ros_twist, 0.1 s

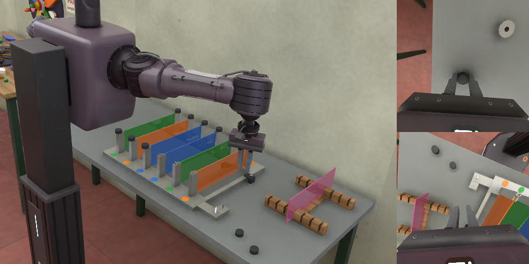R 385 -357 182, 0 0 -100, -42 91 0, 16. L 366 609 13, 0 0 -100, 8 -100 0, 26. Base. Camera -628 -1069 891, 66 61 -44, 69 -72 6

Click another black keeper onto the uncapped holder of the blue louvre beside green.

right_twist: {linear: {x: 0.000, y: 0.000, z: 0.000}, angular: {x: 0.00, y: 0.00, z: 0.00}}
right_gripper: {position: 0.016}
left_twist: {linear: {x: -0.004, y: -0.079, z: 0.073}, angular: {x: 0.00, y: 0.00, z: 0.00}}
left_gripper: {position: 0.000}
cmd_vel: {linear: {x: 0.000, y: 0.000}, angular: {z: 0.00}}
